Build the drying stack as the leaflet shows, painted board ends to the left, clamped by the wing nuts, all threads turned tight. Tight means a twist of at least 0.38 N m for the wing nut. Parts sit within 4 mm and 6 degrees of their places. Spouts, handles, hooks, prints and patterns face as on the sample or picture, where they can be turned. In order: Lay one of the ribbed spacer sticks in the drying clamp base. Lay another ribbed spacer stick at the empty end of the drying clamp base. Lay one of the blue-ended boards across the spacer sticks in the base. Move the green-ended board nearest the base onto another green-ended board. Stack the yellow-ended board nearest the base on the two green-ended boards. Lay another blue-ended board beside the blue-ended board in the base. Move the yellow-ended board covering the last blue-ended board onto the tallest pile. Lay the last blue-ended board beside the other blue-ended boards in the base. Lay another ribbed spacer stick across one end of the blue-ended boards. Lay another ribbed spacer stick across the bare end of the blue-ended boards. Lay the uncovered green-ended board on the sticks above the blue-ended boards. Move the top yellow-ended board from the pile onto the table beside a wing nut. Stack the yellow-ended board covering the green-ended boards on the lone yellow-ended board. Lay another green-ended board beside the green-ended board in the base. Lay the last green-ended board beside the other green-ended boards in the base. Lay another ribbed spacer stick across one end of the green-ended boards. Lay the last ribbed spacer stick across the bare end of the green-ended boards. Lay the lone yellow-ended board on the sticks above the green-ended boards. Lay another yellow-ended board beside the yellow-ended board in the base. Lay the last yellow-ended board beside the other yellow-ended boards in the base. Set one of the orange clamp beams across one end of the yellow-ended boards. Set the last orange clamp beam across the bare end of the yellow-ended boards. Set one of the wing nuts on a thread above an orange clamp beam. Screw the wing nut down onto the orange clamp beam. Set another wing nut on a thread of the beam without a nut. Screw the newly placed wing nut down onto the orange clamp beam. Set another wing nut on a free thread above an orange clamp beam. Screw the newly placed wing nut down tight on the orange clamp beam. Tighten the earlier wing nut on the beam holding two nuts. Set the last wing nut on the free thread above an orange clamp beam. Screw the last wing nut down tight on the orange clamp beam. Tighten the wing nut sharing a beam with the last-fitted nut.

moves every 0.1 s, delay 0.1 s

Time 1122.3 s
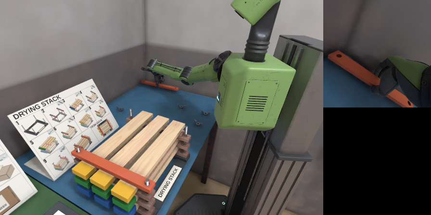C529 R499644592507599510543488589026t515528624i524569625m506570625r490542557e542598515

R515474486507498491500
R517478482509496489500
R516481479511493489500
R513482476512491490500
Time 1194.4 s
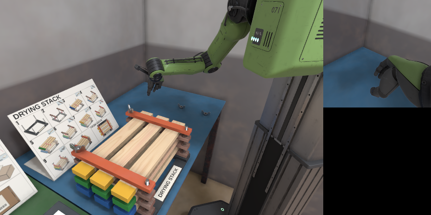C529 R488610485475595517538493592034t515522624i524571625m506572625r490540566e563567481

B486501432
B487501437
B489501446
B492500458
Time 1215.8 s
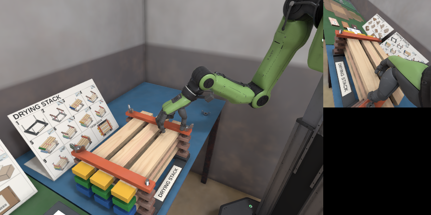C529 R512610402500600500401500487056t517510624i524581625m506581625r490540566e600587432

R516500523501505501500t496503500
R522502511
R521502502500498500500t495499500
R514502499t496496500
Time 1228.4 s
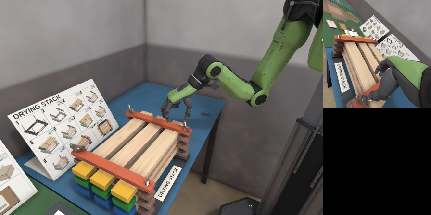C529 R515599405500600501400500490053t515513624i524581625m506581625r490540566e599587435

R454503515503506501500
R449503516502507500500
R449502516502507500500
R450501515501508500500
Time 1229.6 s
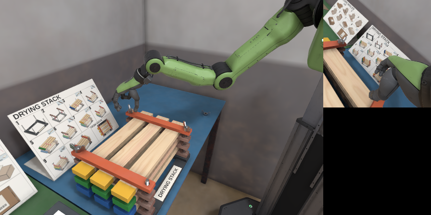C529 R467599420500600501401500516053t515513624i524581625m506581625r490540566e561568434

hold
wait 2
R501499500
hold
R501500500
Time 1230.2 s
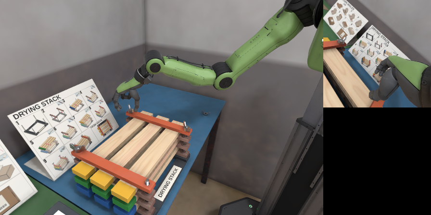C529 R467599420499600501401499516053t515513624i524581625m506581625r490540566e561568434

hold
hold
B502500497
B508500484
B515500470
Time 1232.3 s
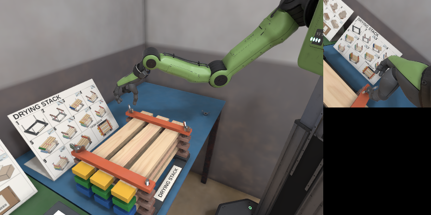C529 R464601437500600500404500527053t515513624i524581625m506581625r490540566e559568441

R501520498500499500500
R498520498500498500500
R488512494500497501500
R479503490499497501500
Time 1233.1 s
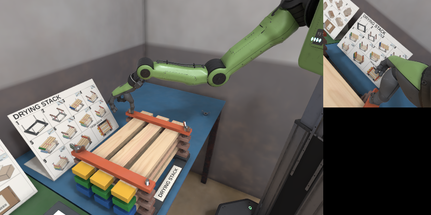C529 R459610434501600500402501522062t510504624i524581625m506581625r490540566e556565437

Rt508514500
Rt508515500
Rt509516500
R496499501t508516500
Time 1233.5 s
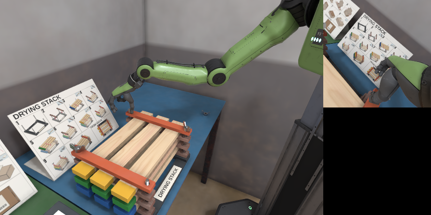C529 R459610434501600500402501522060t512506624i524581625m506581625r490540566e556565437

R494499503500501501500t507516499
R492499504t506516499
R491499505
R492498504500501501500t503516499
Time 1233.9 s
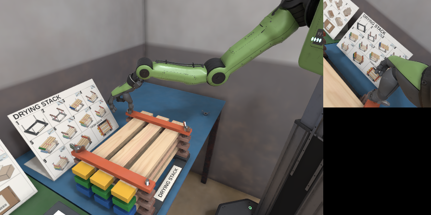C529 R458610434500600500402501522057t517509624i524581625m506581625r490540566e555565437

hold
Rt500517498
Rt499516498
Rt498516498
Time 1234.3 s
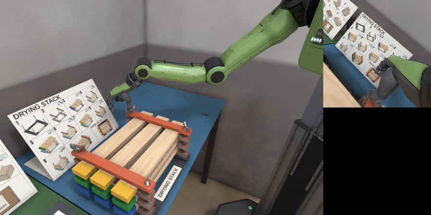C529 R457610434500600500403500523055t520511625i524581625m506581625r490540566e554564437

R494499503t497515498
R492499505500501500500t496515498
R492498508
R492498510500501501500t496515498
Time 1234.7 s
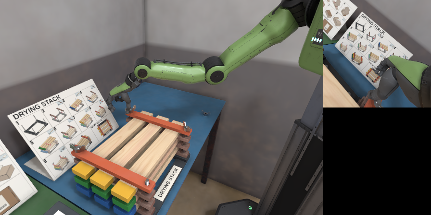C529 R456610435501600499403501523054t519512624i524581625m506581625r490540566e553563437

R493499509500501501500t495515498
Rt494515498
Rt493515498
Rt492516498
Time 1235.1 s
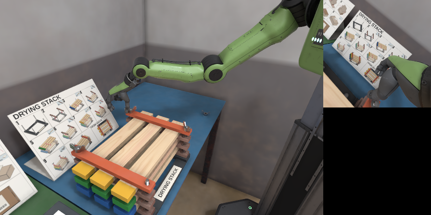C529 R455610436500600499403501525054t519512624i524581625m506581625r490540566e552562437

Rt491516498
R496498509501501501500
R496498514501502501500t490516498
R496498513
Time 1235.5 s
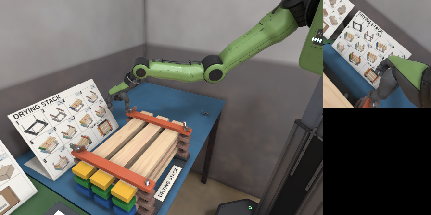C529 R455610437500600499403500525054t519512624i524581625m506581625r490540566e552562438

R497499509t488515497
Rt487515497
Rt485514497
R497499506t484513497
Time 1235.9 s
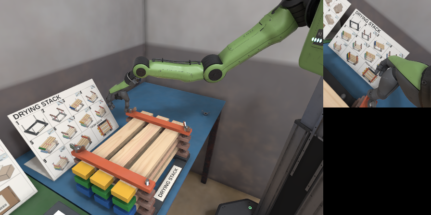C529 R455610439500600500404500528052t520514624i524581625m506581625r490540566e552562439

Rt483512497
R497499506t482512497
R499499509501500500500
R502499512501501500500t481511496
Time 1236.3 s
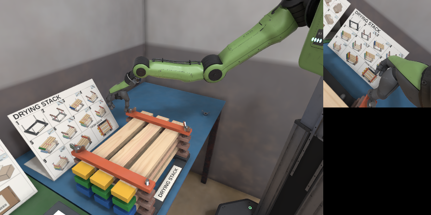C529 R455610439500600500404500528052t520514624i524581625m506581625r490540566e552562439

R502500511t479510496
R501500509t478508496
R500501509501499499500t476506497
Rt475504497
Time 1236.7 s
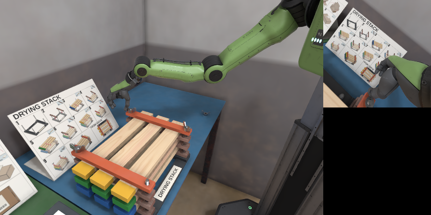C529 R456609441499600500405499530047t521519624i524581625m506581625r490540566e554563440

R500501508t474503497
Rt473503496
Rt472502496
R497498499501496499500t471501496
R493494487500493499500t470501496
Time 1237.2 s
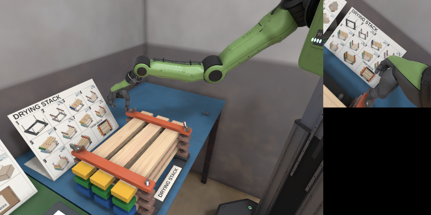C529 R455609441499600500405499531050t523517624i524581625m506581625r490540566e554563441

R501488488500495500500t471500496
R515482497500499500500t475500496
R526489503501501499500t478497496
R531499506501501499500t477492497
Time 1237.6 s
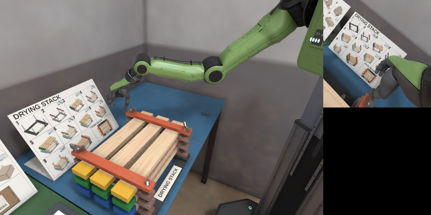C529 R456606439499600499404499528047t515520624i524581625m506581625r490540566e555564440

R522509502t504494501
R507516497t515497503
R493514486500496499500t518499503
R487507477499493499500t512500502
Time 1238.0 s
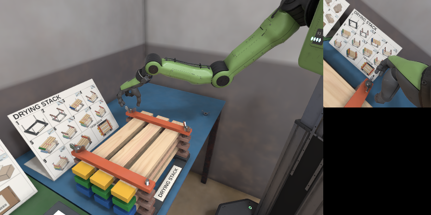C529 R466608441499600500405499530054t502512623i524581625m506581625r490540566e562570443

R489500481499495500500t507500501
Rt514503502
Rt522506503
Rt525507503
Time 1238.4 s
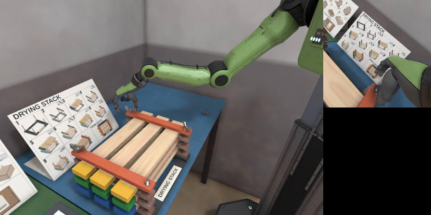C529 R463610435500600500403500523058t497508622i524581625m506581625r490540566e559568438

R497498495t529508502
Rt533510502
Rt536511502
R502496507500505501500t538512502
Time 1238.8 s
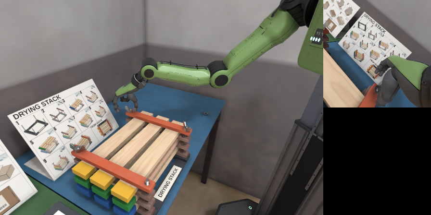C529 R463610435501600500402501521058t495508621i524581625m506581625r490540566e559568438

R508494521501509501500t539513502
R509488522501510501500t534514501
R505481514t528511499
R492475505
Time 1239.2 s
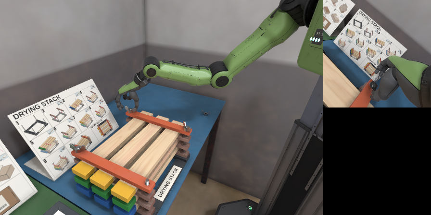C529 R465610439500600501403500526052t513514624i524581625m506581625r490540566e561570442

R480472496499501500500t519505498
R481478493499500500500t516504498
R491491498t495495501
Rt486491502
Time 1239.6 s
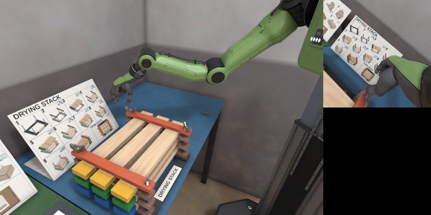C529 R460601438500600500404500528045t534521623i524581625m506581625r490540566e555565440

R502499506t485492501
Rt488496500
Rt493502500i500498500m500499501
R501499500500502500500t496505500i500495500m500496501
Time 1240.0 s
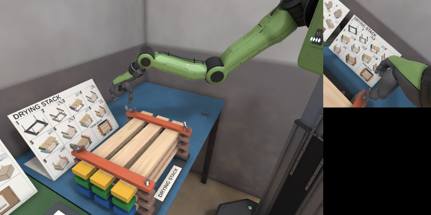C529 R460600440500600500404500529053t519513624i524581625m506581625r490540566e555565441

R504498504499504499500t499505500m500495500
R511499512498508498500t500504500i500495500m500495500
R519503519496514497500t500504500i500495500m500495500
R525507522496517497500t499500500i499499500m500499500
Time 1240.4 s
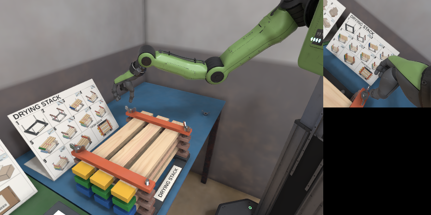C529 R461599441501600499405501533044t515518624i524576625m506577625r490540566e556565443

R528510522496518497500t500511498i499495499m500495498r500500499
R529513520496519497500t500501500i500499500m500499500r500500501
R530515520497519497500t501509498i500495499m500495499r500500499
R532516520497518497500t500497501i500501501m501500501r500500501
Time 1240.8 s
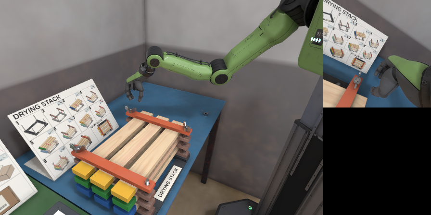C529 R474603450504600492419508558032t515525624i523571625m506572624r490540565e564569450

R533516519498519497500
R535517518498519497500
R536517517499519498500
R537517516500519498500
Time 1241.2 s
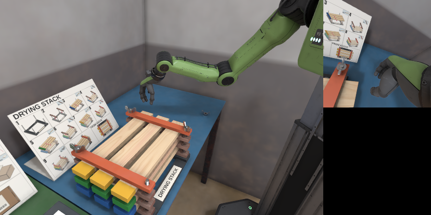C529 R486610457504599487436513576034t515523624i523572626m507572625r490540566e574573456

R539517516500519498500
R540518516501519498500
R541517515501519498500
R543516515502519499500
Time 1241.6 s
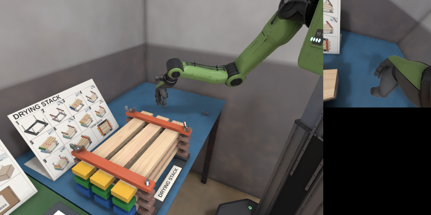C529 R505618465503599486464514592035t515522625i523572626m507572625r490540566e585576463

R544516515503518499500
R545515515503518499500
R545514515504519499500
R546513515505519499500
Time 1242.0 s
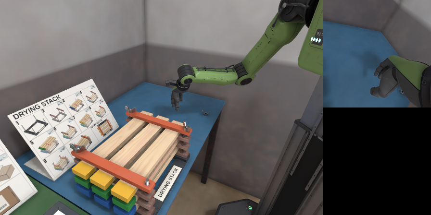C529 R524625471500599489491511599035t515522625i523572626m507572625r490540566e599577469

R546512515505518499500
R547511515506518500500
R547511515507518500500
R544511514506517499500
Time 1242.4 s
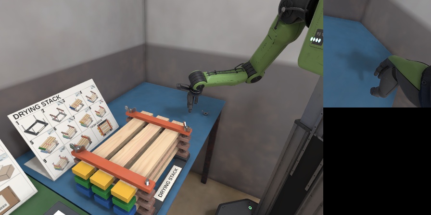C529 R544630477499600497519503598035t515522625i523572626m507572625r490540566e611575473

R539513513506515499500
R528512509504511498500
R514511504502506498500
R504507501500503499500
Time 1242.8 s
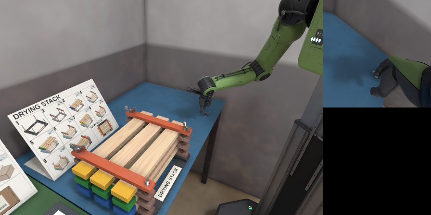C529 R561636483500600505539495592035t515522625i523572626m507572625r490540566e620574475

hold
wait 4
R500499500
hold
hold
